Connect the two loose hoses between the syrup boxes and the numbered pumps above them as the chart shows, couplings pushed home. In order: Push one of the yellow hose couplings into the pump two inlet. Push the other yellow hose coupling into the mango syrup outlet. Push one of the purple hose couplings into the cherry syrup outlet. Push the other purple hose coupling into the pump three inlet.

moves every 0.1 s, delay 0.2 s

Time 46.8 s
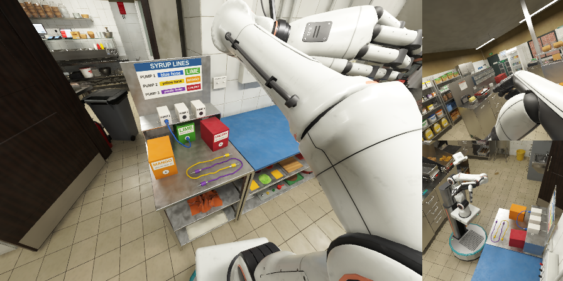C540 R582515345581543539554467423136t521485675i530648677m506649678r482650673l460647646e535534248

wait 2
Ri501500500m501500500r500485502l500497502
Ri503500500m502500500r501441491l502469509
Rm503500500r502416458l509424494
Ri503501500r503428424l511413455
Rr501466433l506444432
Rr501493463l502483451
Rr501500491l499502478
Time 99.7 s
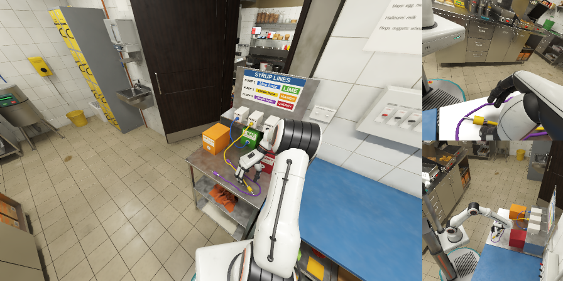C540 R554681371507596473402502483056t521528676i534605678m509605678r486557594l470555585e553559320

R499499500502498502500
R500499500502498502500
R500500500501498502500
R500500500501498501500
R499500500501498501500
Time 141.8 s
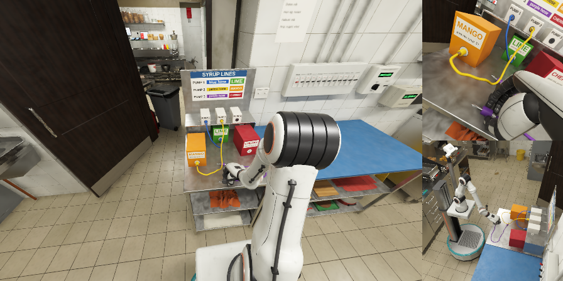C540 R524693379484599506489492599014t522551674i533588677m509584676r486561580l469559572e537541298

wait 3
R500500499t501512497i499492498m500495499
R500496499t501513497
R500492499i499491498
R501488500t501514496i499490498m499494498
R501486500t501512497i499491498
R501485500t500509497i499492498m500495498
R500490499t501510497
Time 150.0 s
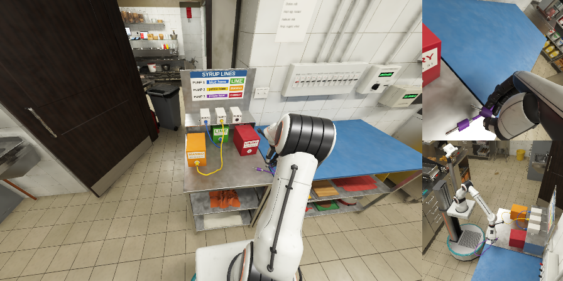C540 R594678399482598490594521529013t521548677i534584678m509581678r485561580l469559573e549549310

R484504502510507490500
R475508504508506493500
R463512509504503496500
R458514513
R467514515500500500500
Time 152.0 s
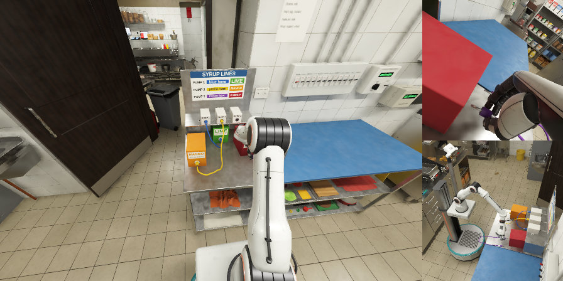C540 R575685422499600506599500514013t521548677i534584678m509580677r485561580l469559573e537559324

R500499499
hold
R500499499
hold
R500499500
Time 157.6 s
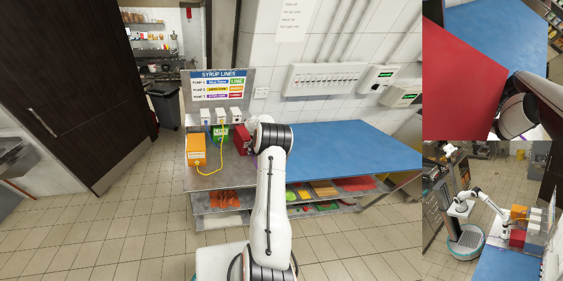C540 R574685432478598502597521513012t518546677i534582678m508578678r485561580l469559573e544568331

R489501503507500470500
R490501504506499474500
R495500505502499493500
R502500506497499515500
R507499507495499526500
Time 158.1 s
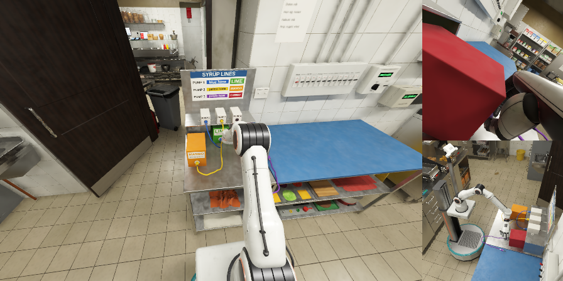C540 R573685432527596511595472513012t518547677i534583679m508579678r485561580l469559573e529569333

R507499507495498529500
R507500507495498530500
R506501506495499529500
R506502506496499529500
R505502506497499526500
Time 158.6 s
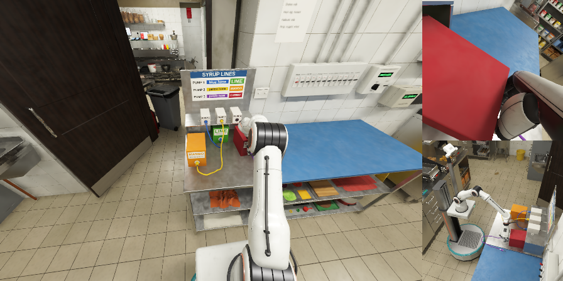C540 R574685433480598501597520513012t517547677i534582678m508579678r485561580l469559573e540567332

R500500505500499509500
R494498503504500489500
R490497502506500479500
R490497503506500477500
R490498503506499477500
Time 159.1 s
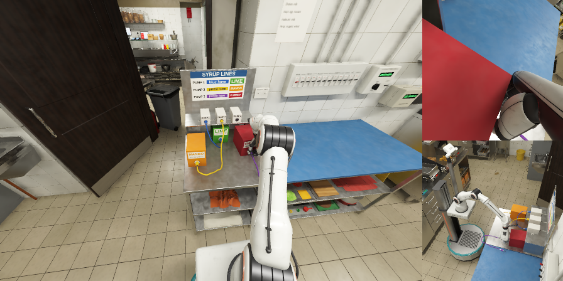C540 R574685433466594499593534512012t517547677i534582678m508579678r485561580l469559573e547571333

R491499503505499478500
R493499503504499486500
hold
hold
R501500504498500509500
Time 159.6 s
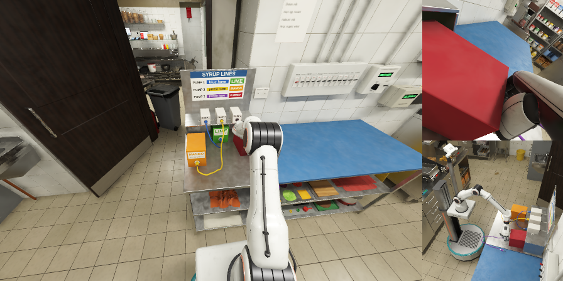C540 R573685433499600506599501514012t518547677i534582678m508579678r485561580l469559573e536567331

R504501504496500519500
R506502504496499524500
R506502504496499525500
R505503504496499525500
R504503504496499525500
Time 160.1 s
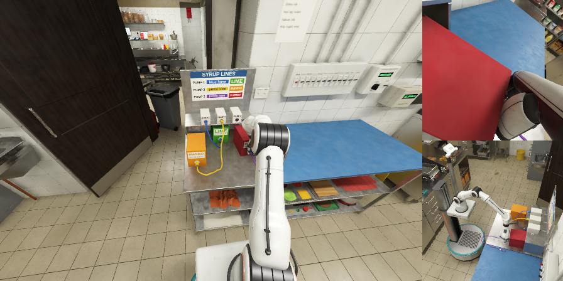C540 R574685434473596500595527513012t517547677i534582678m508579678r485561580l469559573e542569332

R504504503496500525500
R503504503497500522500
R498500502501499503500
R493497501504500483500
R490495501506500473500
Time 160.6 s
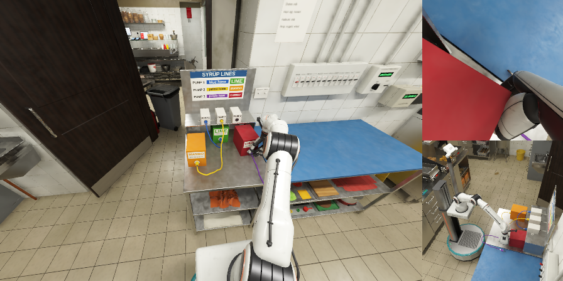C540 R574686434438578494578562510012t517546677i534581678m508578678r485561580l469559573e556581337

R489495501506500470500
R489496501506500470500
R489498500506500470500
R489499500506499470500
R489500501506499470500
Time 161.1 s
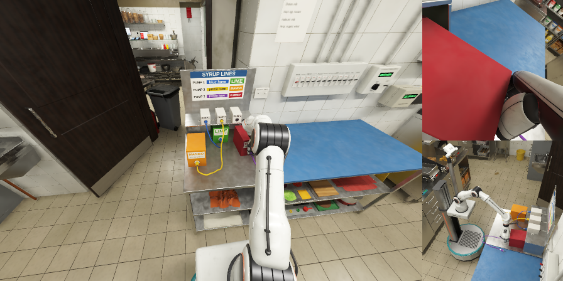C540 R574685434482598503598517513012t518546677i534582678m508578678r485561580l469559573e542568332

R489501501506500469500
R490502501506500473500
R496501502501500493500
R503500504496500516500
R508499504494499527500
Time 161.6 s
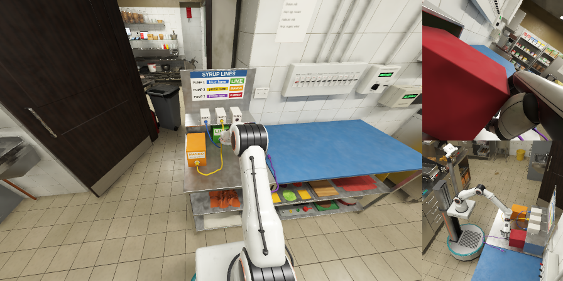C540 R572685434530595513594469513012t518548677i534583679m508579678r485561580l469559573e528571334

R508500504493499529500
R508501504493500530500
R508502504493500531500
R508503504493499531500
R507504504494499531500
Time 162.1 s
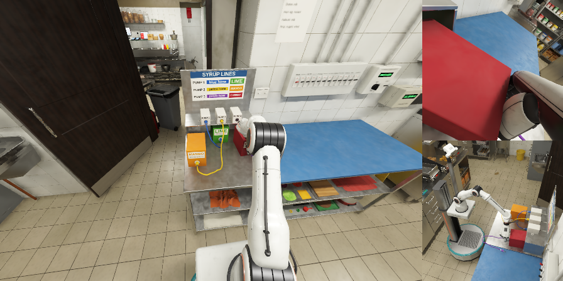C540 R573685434483598503598517514012t518548677i534583679m508579678r485561580l469559573e539568332

R506505504494500531500
R505504503494500527500
R500501503498500508500
R495498502502500488500
R491495501504499476500
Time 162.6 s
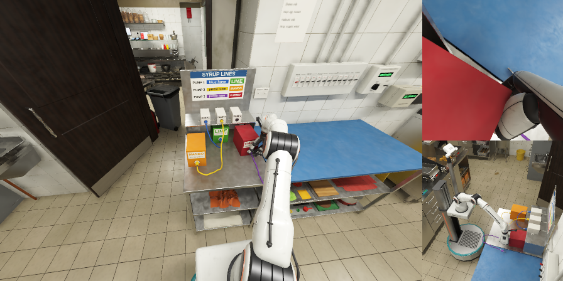C540 R574686435439579496578562510012t517547677i534582678m508579678r485561580l469559573e556580336

R490495501504499473500
R490496501504500473500
R490497501504500473500
R490498501505500472500
R489499501505499472500
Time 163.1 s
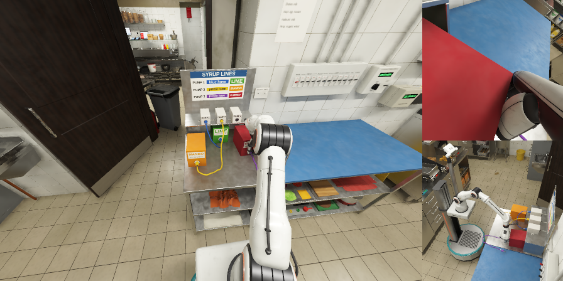C540 R573685435476597503596524513012t518547677i534582678m508579678r485561580l469559573e544569332

R490500501504499472500
R491501502503500475500
R495500503501500490500
R500500504497500505500
R504500504495500514500
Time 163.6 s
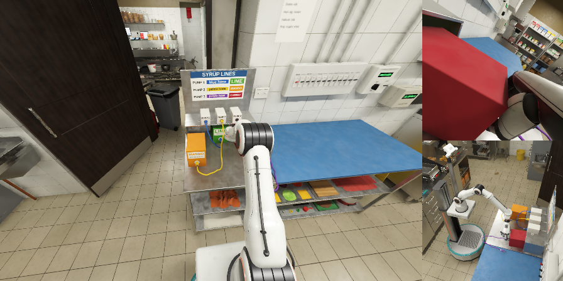C540 R572685434519598512597480514012t518547677i534583679m508579678r485561580l469559573e531569333

R504499504495499516500
R502499504496500511500
R499500503498500504500
hold
hold
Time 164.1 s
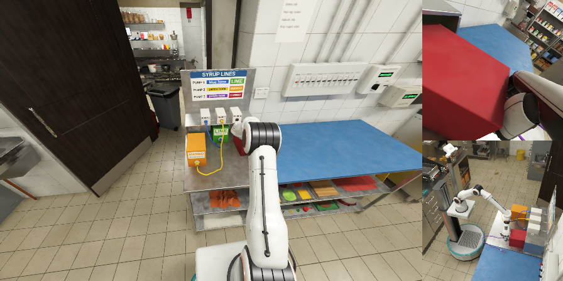C540 R573685435500600508599499514012t518547677i534583679m508579678r485561580l469559573e535567332

R499500501
R500500499
R500500497
R500500496
hold
hold
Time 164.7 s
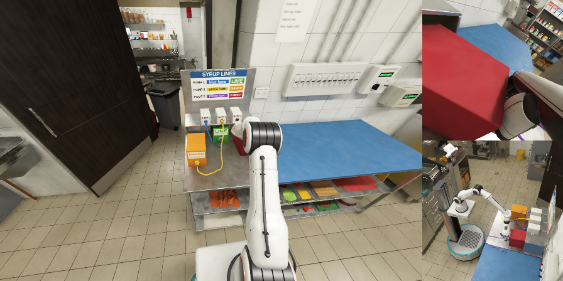C540 R573685434500600508599499515012t519547677i534583679m508579678r485561580l469559573e536567331

R500499497t505529490i497487495m500489494
Rt503510496i499501498m500504498r500498505l501498503
R500498497t502488500i501515500m500521500r501495508l501499506
Rt502480500i501515500m500519500r500498507l501498507
R501496499t501476501i500520500m500522501r500499504l500499505
R501495498t500487500i499511500m500511500r500500503
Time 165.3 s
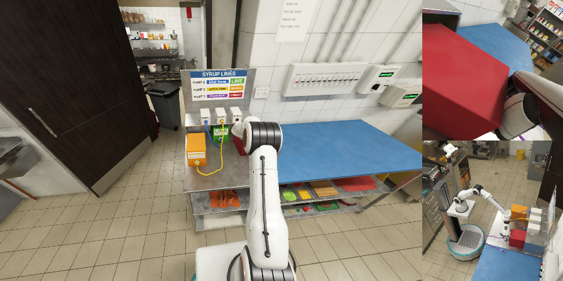C540 R573685433499600507599500515017t521548676i534587678m509585677r486558584l469557576e536566331

R502488492t500497500m500506500r500500503l500500502
R505480483501501500500r500500503l500500502
R510475472504505499500r500500503l501500502
R515476462507508498500r500500503l501500502
R518481458510509497500
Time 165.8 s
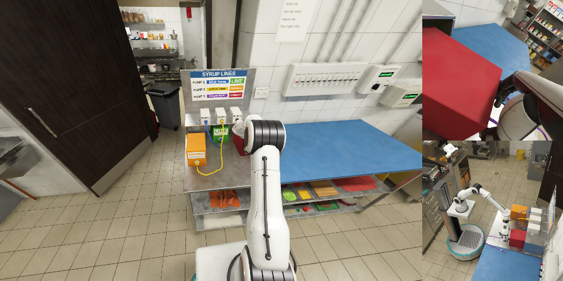C540 R574680430499600507599500514057t521527677i534606678m509606678r486557590l469557581e536562327

R519487459513509496500l500499502
R520490457514510495500
R522492456513510495500
R525494455509510496500
R527496454505511498500l501500500
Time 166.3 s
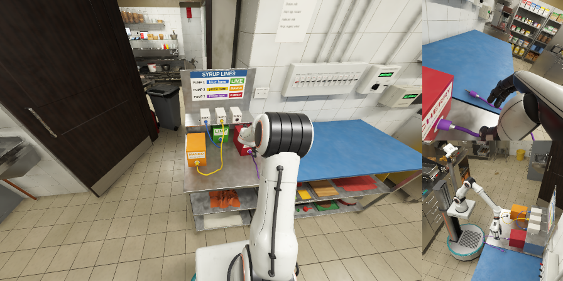C540 R584670410508596528600492497057t521528677i534606678m509606678r486557593l469556584e537546308

R528499457498511501500
R529503460492511504500
R527506467488510506500
R523508475486510508500
R518510481486510509500
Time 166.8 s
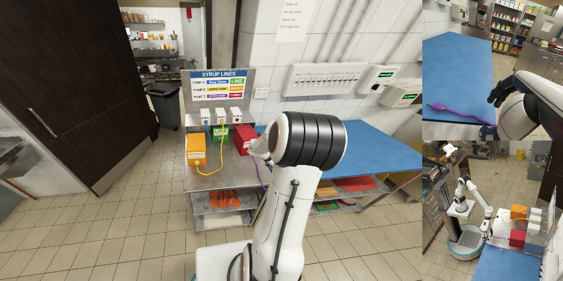C540 R598669386515594531597492478057t521528677i534606678m509606678r486557593l470556584e539540297

R515513484488509509500
R511514488492508506500
R507514492495507503500
R503509495
hold
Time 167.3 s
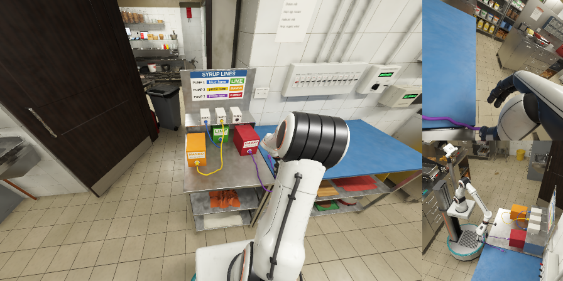C540 R607675375503600509593500463057t521528677i534606678m509606678r486557593l470556584e546544303

hold
hold
hold
B504494505
B512483514
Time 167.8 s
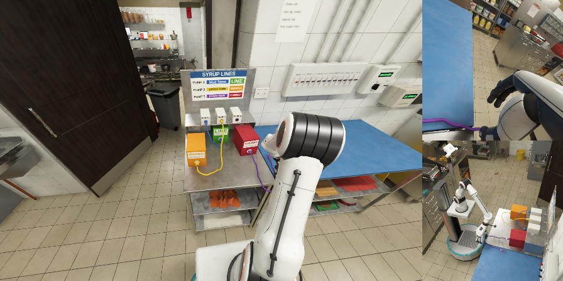C540 R608678374503600507591500460057t521528677i534606678m509606678r486557593l470556584e547545305

B521471524
B527463531
B532457536
B534453539
B534453540
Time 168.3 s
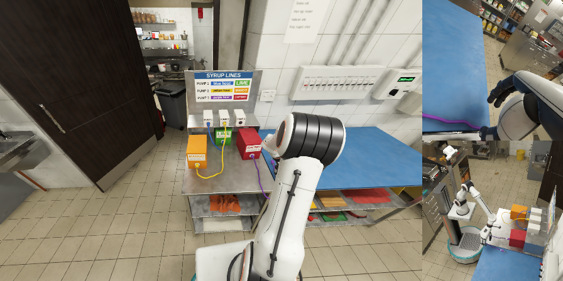C540 R608677374503600507592500460057t521528677i534606678m509606678r486557593l470556584e545545303

B533455539
B529461534
B523469527
B514480517
B506492507
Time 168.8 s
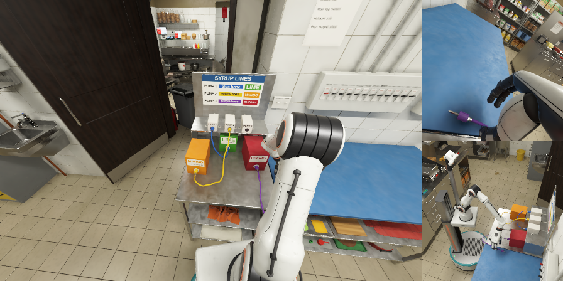C540 R607678374503600507591500460057t521528677i534606678m509606678r486557593l470556584e545546303

hold
hold
hold
hold
R501508504500499500500t500506500i500494500m500495500
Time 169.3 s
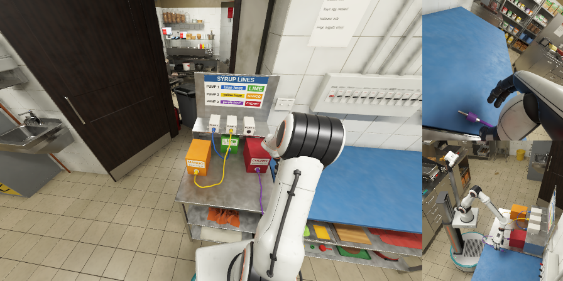C540 R608677374503600507591500460057t521528677i534606678m509606678r486557593l470556584e547545305

R502516508500498500500t500512500i500488500m500489500
R503521509501496500500t500512500i500487500m500488500
R503520508501494500500t500510500i500494500m500489500
R502519504501494500500t500503500i500495500m500495500
R501517502502496499500t500499500i500498500m500499500
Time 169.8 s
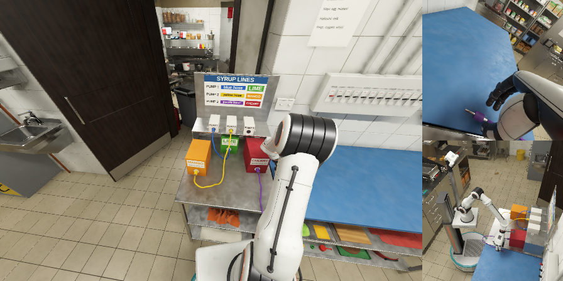C540 R609685377502600507593500464034t522539677i534594678m509595678r486557593l470556584e548549309

R500516500501498499500t500504499i499495499m500498499r500500499l500500499
R500512500t500502500i500499500m500499500r500500501l500500501
R499507500t500505499i500497499m500497499r500500499l500500499
Rt501510498i500495499m500495499r500500496l500501497
Rt500499500i500501500m500501501r500499500l501500500
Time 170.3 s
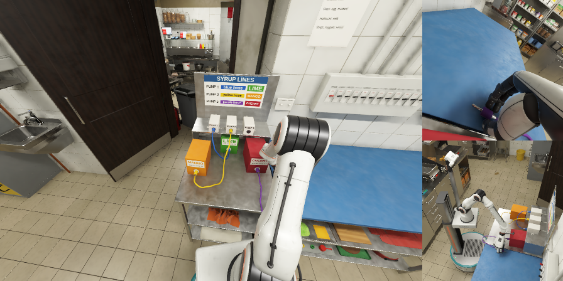C540 R609693378503600508595500469025t522543676i533590678m509590677r486557594l470556585e551552314

Rr500500502l500500501
Rt499494502m500505503r500500503
Rt499497501i500499500m500503502l500500501
R500502498t500503501i500495500m500498502
R500504498t500505500m500497501
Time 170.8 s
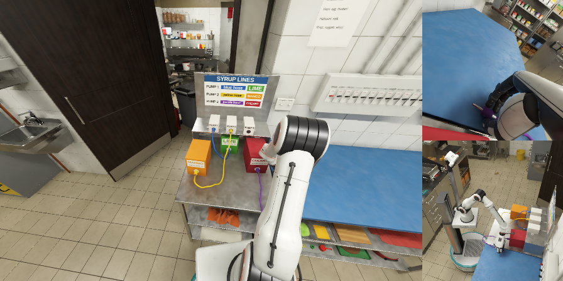C540 R609693379503600508595500469023t521544676i534590678m509588677r486557594l469556584e551553314

Ri500495500m500497501
R499504499t500502500i500498500m500496501
Ri500500499m500496501
Rm500496501
Rm500496501
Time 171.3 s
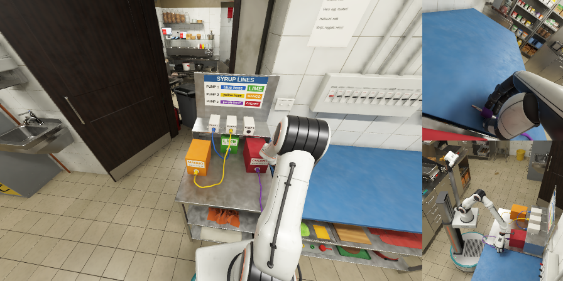C540 R609693379503600508595500469017t521546677i534586678m509583677r486557594l470556585e551553314

Rt501506499i500499500m500501500
Rt501513496i499495499m500498498r500500497l500500497
Rt502520494i498492498m500495497r500500496l501500496
Rt502521494i498491498m500492497r500500496l501501496
Rt502519494r500500496l501501496
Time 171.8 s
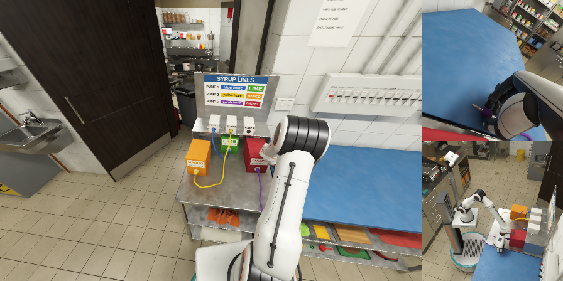C540 R609693379503600508595500469015t521548677i534586678m509582677r486557592l470556583e551553314

Rr500500496l501501496
Rt502519494i499490497m499492497r500500496
Rr500501496l500501497
Rr500501496l500501497
Rt502521493r499501496l500501497
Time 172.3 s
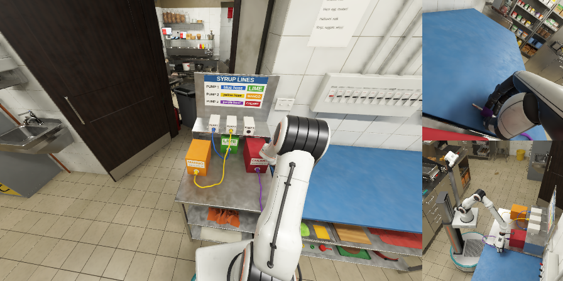C540 R609693379503600508595500469014t521549677i534586678m509581677r486557586l470557577e551553314

R499501498t502523492i498489496m499491496r499501496l500501497
R499498498r499501497
R497491498r500502498l500501498
R494481497
R486469495503498499500
